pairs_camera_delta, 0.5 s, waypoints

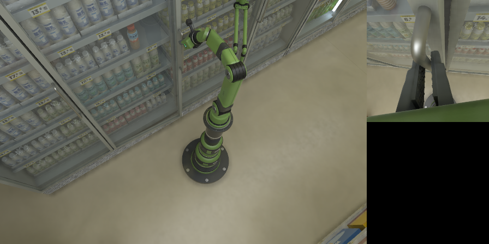R -14 -428 1322, -54 -14 83, 65 -70 30, 12. Camera 1167, 0 -40 -92

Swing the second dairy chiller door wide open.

position x=+38 y=+90 z=-40 rotation rx=+0.0 ry=-0.7 rz=-1.6 grip=-11
